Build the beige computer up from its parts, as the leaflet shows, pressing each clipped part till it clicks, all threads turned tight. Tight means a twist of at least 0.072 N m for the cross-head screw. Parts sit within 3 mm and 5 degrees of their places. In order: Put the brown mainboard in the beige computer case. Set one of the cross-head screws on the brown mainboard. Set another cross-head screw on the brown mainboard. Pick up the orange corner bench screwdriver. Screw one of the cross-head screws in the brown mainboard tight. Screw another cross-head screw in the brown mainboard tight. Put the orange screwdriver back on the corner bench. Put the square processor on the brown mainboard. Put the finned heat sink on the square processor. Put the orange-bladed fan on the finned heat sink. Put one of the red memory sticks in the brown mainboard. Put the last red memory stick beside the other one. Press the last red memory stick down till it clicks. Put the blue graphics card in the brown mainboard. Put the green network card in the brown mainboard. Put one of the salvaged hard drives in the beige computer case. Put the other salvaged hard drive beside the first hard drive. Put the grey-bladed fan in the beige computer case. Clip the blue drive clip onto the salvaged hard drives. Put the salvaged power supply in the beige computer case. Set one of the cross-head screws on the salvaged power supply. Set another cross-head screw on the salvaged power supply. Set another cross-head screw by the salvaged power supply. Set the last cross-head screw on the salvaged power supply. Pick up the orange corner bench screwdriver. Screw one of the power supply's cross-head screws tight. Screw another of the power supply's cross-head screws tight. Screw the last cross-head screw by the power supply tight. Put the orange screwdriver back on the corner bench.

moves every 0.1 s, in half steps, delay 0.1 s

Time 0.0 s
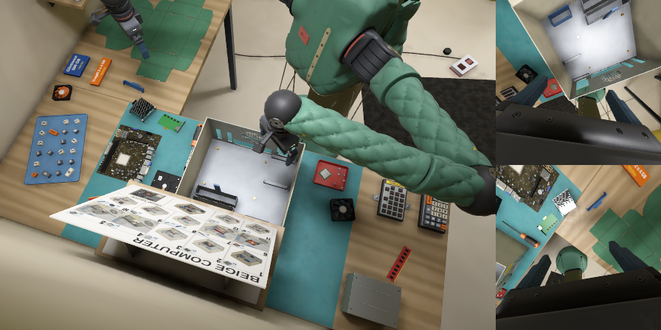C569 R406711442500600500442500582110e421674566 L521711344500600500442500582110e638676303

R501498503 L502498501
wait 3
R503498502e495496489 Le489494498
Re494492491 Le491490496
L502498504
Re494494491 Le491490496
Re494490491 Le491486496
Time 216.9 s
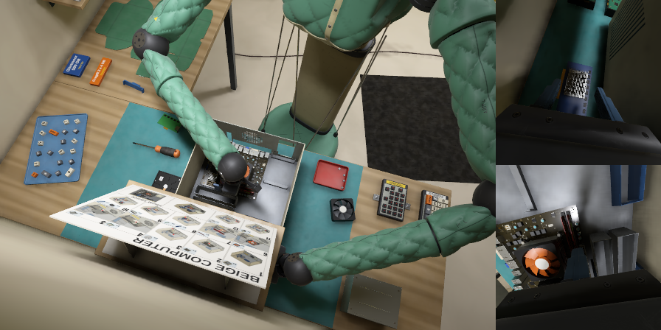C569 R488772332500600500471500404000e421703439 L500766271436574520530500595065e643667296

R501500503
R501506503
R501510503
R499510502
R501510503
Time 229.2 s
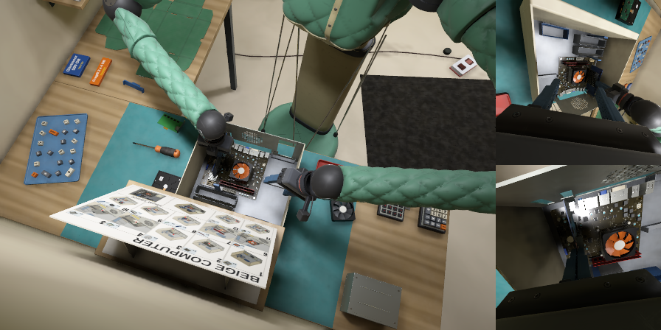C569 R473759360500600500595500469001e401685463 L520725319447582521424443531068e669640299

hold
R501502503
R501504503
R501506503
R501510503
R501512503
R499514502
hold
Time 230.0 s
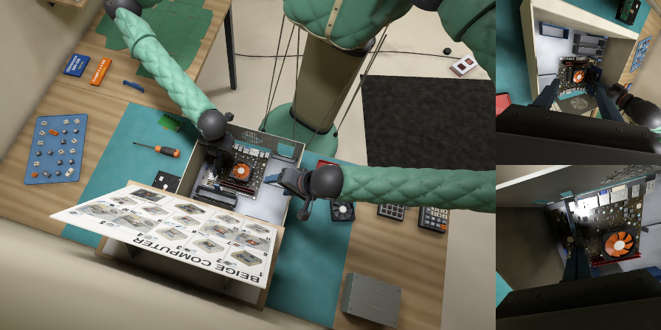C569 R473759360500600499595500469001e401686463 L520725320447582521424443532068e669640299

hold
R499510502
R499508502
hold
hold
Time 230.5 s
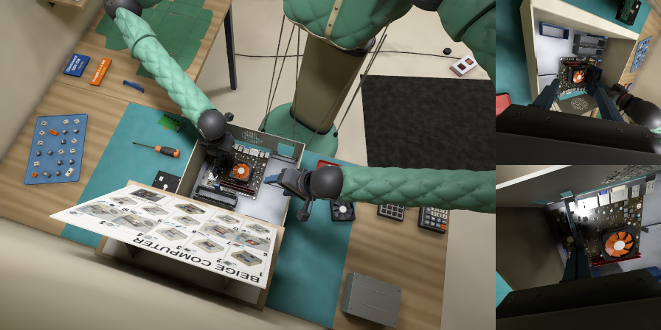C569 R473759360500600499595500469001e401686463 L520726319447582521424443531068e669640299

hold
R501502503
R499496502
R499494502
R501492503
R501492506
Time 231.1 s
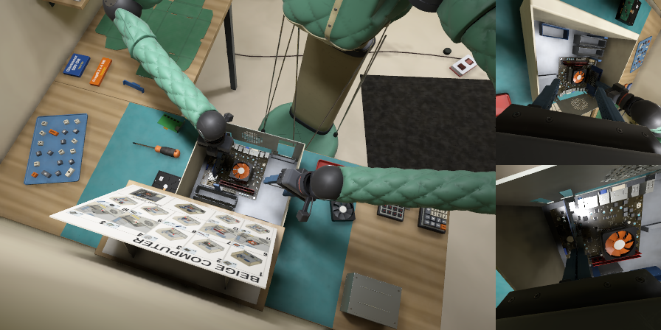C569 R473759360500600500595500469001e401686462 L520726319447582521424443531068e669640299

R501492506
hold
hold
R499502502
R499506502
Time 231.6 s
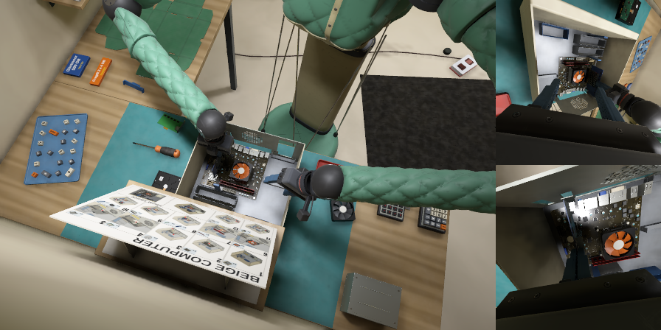C569 R473758360500600500595499469001e401685463 L520725319447582521424443532068e669640299

R501510503
R501512503
R499516504
R499518504
hold
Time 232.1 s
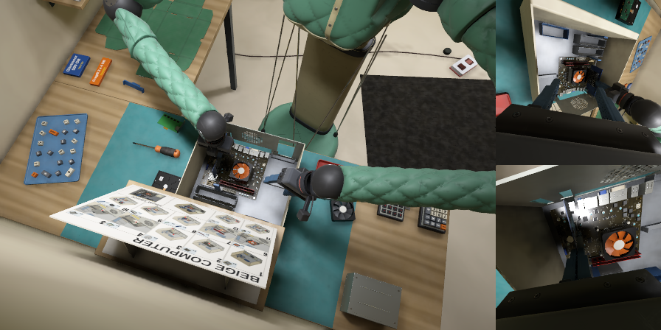C569 R473759360501600500595500469001e401686462 L520725319447582521424443531068e669640299

hold
R498512506
R498508506
R501506506
R501506506
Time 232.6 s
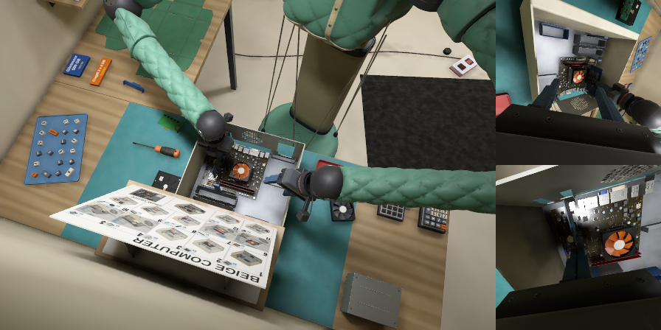C569 R473759360501600500595499469001e401686462 L520726319447582521424443531068e669640299

hold
hold
R501500506
R501496506
R499492504
hold
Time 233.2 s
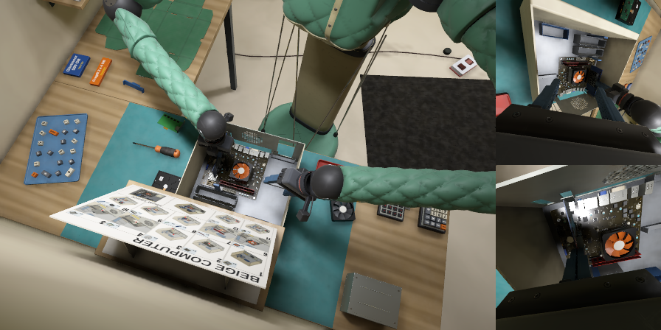C569 R473759360501600500595500469001e401686462 L520725319447582521424443531068e669640299

R501492503
hold
hold
hold
R499490502
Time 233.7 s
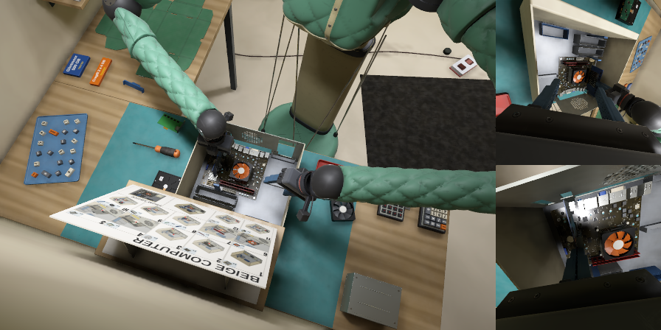C569 R473758360500600500595499469001e401685463 L520725319447582521424443531068e669640299

R499482502
R498472503502500501500
R499470504
R501478503
hold
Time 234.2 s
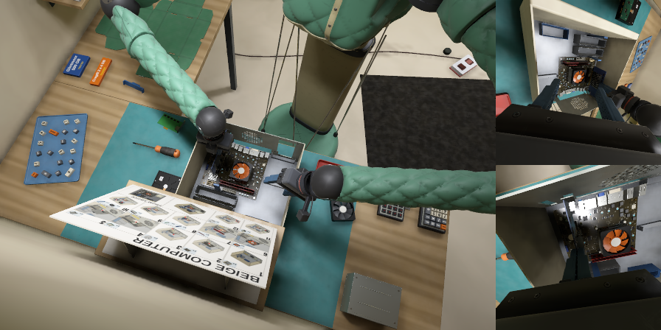C569 R473753360500600501595500469001e400683462 L520725319447582521424443531068e669640299

R499496502
hold
hold
hold
R501512503
R501524503499500497500
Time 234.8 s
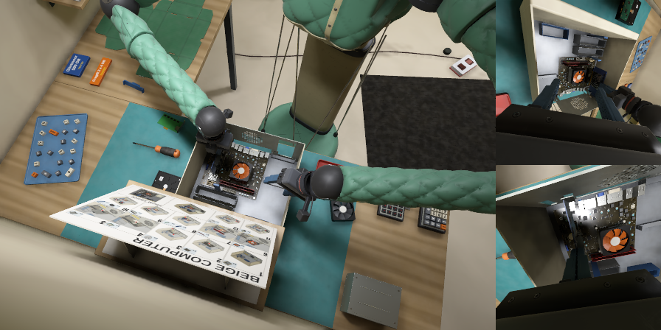C569 R473753360500600501595500469001e400683462 L520725319447582521424443531068e669640299

R499526504e505508496
R499518504
R501512503
R501508503
hold
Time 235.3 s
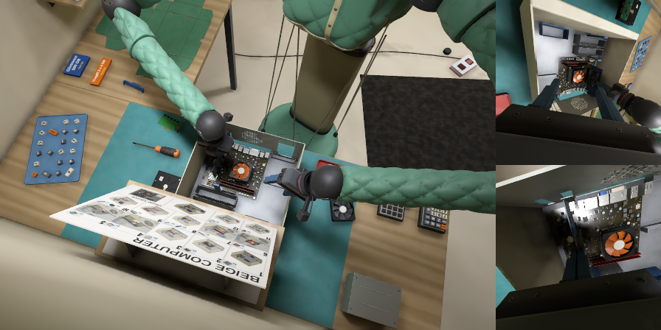C569 R473759360501600501595499469001e400685462 L520725319447582521424443531068e669640299

hold
R499498502
R499494502
hold
R499496504
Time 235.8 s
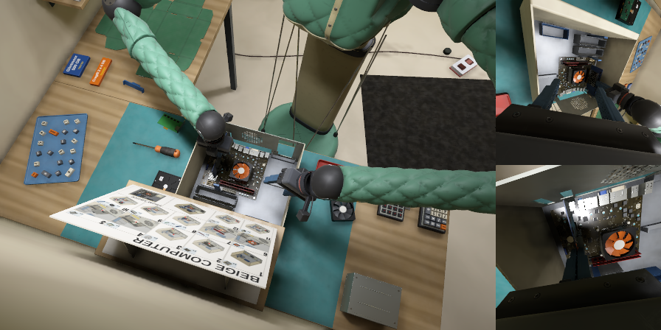C569 R473759360501600501595499469001e400685462 L520725319447582521424443531068e669640299

R499500504
R499502504
R501502503
hold
hold
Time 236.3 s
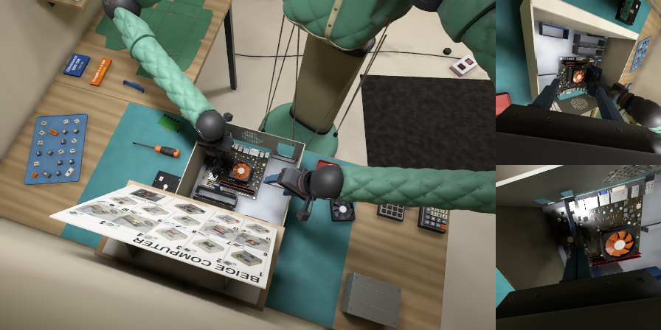C569 R473759360501600500595499469001e400685462 L520725319447582521424443532068e669640299

R501498503
R501494503
hold
hold
R501500506
R499502504
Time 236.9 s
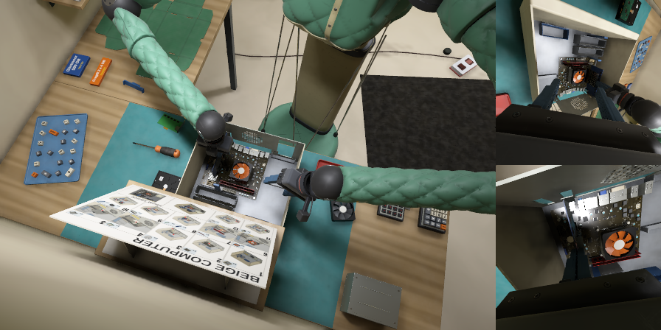C569 R473759360501600501595499469001e400685462 L520725319447582521424443531068e669640299

R501502503
hold
hold
hold
R499498504
R499494504
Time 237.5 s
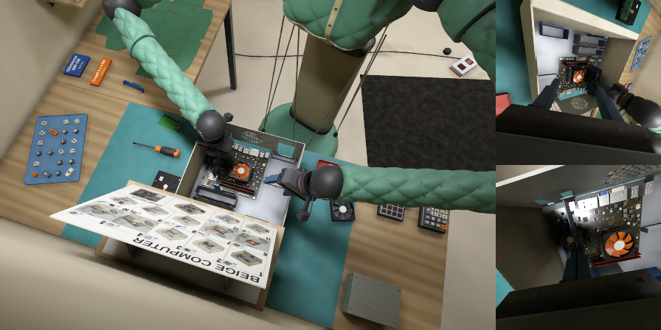C569 R473759360501600501595499469001e401685462 L520725319447582521424443531068e669640299

R498494503
hold
R501500503
R501502503
R501502503
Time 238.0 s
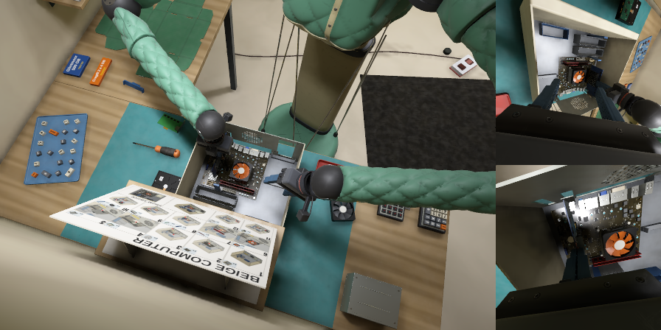C569 R473759360501600501595499469001e400685462 L520725319447582521424443531068e669640299

hold
hold
R499498502
R499494502
hold
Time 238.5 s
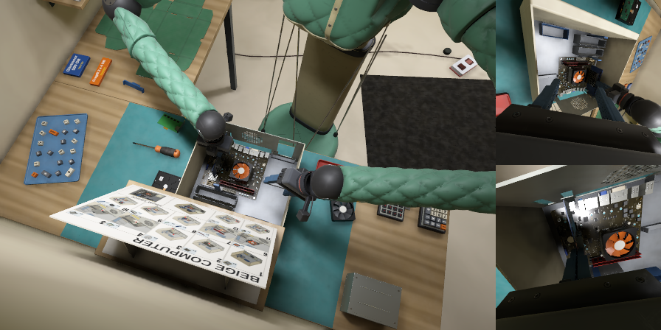C569 R473759360501600500595499469001e400685462 L520725319447582521424443531068e669640299

R502496501
R502500501
R501502503
hold
hold
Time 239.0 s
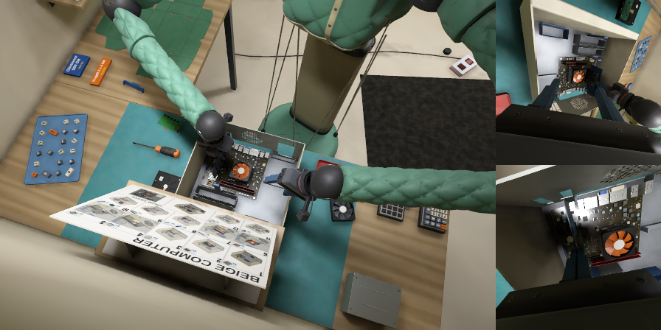C569 R473759360501600500595499469001e401685462 L520725319447582521424443532068e669640299

R501502503
R501504503
R501506503
R498510503
R498512503
R499514504
R501516503
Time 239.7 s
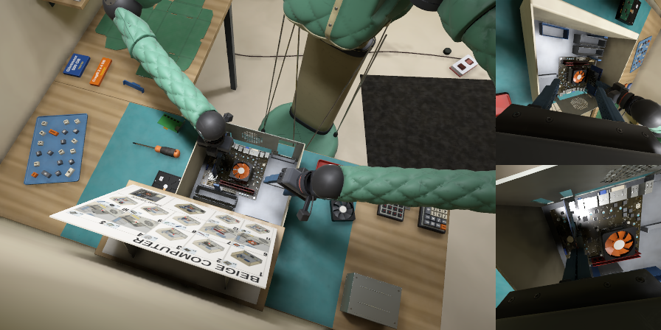C569 R473759360501600500595499469001e401685462 L520725319447582521424443531068e669640299

hold
R498512503
R498510503
R498508503
hold
hold
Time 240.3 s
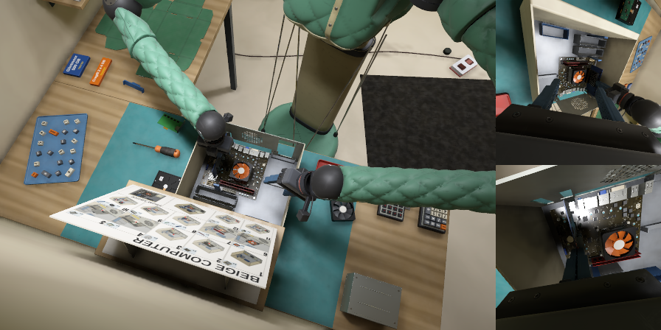C569 R473759360501600500595499469001e401685462 L520725319447582521424443531068e669640299

R501502503
R501496503
R501494503
R501492503
hold
hold
